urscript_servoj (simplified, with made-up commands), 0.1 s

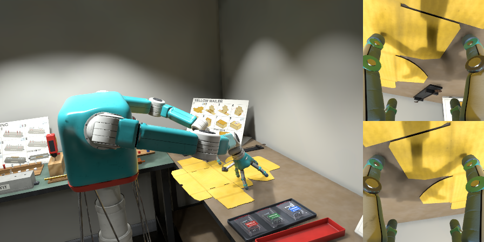R joints 72 23 -79 61 54 -57 27, 633 -96 862, 49 4 -87, 70 59 42, 126, tips 0 -72 123, 72 0 123, 0 72 123, -72 0 123. L joints 67 39 -79 79 48 -62 41, 605 202 862, 49 6 -87, -80 43 -42, 126, tips 0 72 123, 73 0 123, 0 -73 123, -73 0 123. Torso joints 492. Base. Camera 27 -1158 1461, 26 93 -26, 95 -29 -8
right: servoj([1.2524, 0.3944, -1.3856, 1.0668, 0.9366, -0.9908, 0.4796])
right: rq_move(0)
right: set_thumb([0.000, -0.072, 0.123])
right: set_index([0.072, 0.000, 0.123])
right: set_middle([0.000, 0.072, 0.123])
right: set_ring([-0.072, 0.000, 0.123])
left: servoj([1.1655, 0.6769, -1.3759, 1.3855, 0.8462, -1.0788, 0.7171])
left: rq_move(0)
left: set_thumb([0.000, 0.072, 0.123])
left: set_index([0.073, 0.000, 0.123])
left: set_middle([0.000, -0.073, 0.123])
left: set_ring([-0.073, 0.000, 0.123])
set_torso([0.492])
set_base([0.000, 0.000, 0.0000])

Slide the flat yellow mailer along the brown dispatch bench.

right: servoj([1.2392, 0.3963, -1.3891, 1.0765, 0.9166, -0.9721, 0.5037])
right: set_thumb([0.000, -0.073, 0.123])
left: servoj([1.1567, 0.6748, -1.3774, 1.3892, 0.8310, -1.0698, 0.7333])
left: set_thumb([0.000, 0.073, 0.123])
set_base([0.000, 0.000, -0.0004])
